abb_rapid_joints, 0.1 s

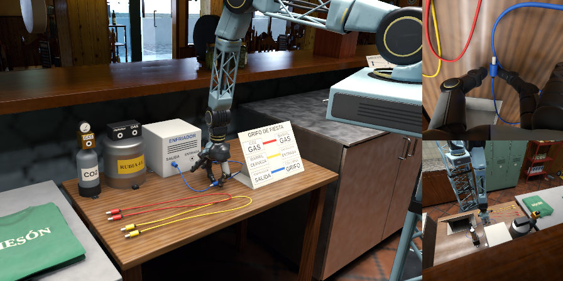R joints 5 75 -5 95 24 13 -15, 663 -96 25, -2 0 -100, 97 -26 -2, 20, tips 0 -23 176, 30 125 157, 0 20 178, -30 124 158. Torso joints 776. Base. Camera -38 1040 716, 51 -78 -36, -83 -55 3
MoveAbsJ [4.6,74.8,-5.4,95.1,24.3,12.7,-15.0], vmax, fine, tool0;
g_MoveTo 20.2;
Set_thumb [0.0,-23.1,176.0];
Set_index [30.3,124.7,157.0];
Set_middle [0.0,20.5,177.6];
Set_ring [-30.3,124.0,157.7];
Set_torso [776.1];
Set_base [0.0,0.0,0.0];

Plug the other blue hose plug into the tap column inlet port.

MoveAbsJ [4.6,75.0,-5.4,95.0,24.3,12.8,-15.0], vmax, fine, tool0;
g_MoveTo 19.4;
Set_thumb [0.0,-21.1,176.1];
Set_index [30.3,124.7,157.1];
Set_middle [0.0,19.7,178.3];
Set_ring [-30.3,125.1,157.5];
